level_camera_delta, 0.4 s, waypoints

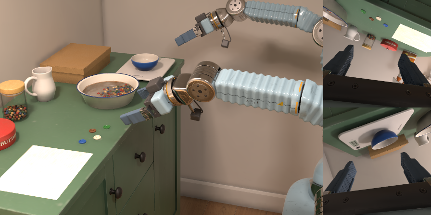R 64 596 1798, -86 50 7, -19 -20 -96, 94. L -74 573 1202, -74 48 46, -38 26 -89, 94. Camera 717, -1 43 90, 100 1 0

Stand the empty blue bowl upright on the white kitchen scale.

done
